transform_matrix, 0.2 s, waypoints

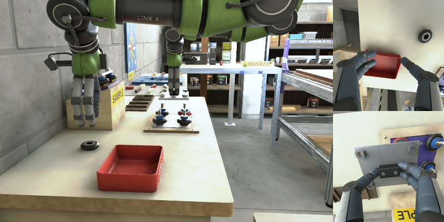R 552 -146 106, -2 3 -100, -31 95 3, 37, tips 0 -26 144, 12 29 146, -12 29 146. L 559 367 131, 0 0 -100, 37 -93 0, 54, tips 0 36 145, 12 -35 146, -12 -35 146. Base. Camera 176 871 291, 36 -90 -24, -93 -37 0
right matrix: -0.952 -0.307 -0.016 0.552 -0.307 0.951 0.025 -0.146 0.007 0.029 -1.000 0.106; gripper: 0.037; thumb: 0.000 -0.026 0.144; index: 0.012 0.029 0.146; middle: -0.012 0.029 0.146
left matrix: 0.928 0.373 -0.003 0.559 0.373 -0.928 -0.001 0.367 -0.003 -0.001 -1.000 0.131; gripper: 0.054; thumb: 0.000 0.036 0.145; index: 0.012 -0.035 0.146; middle: -0.012 -0.035 0.146
base: 0.000 0.000 0.000

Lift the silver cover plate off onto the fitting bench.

right matrix: -0.952 -0.307 -0.008 0.566 -0.307 0.951 0.026 -0.194 0.000 0.028 -1.000 0.100; gripper: 0.022; thumb: 0.000 0.007 0.129; index: 0.012 -0.003 0.134; middle: -0.012 -0.002 0.135
left matrix: 0.928 0.373 -0.002 0.558 0.373 -0.928 -0.001 0.367 -0.002 0.000 -1.000 0.131; index: 0.012 -0.034 0.147; middle: -0.012 -0.034 0.147
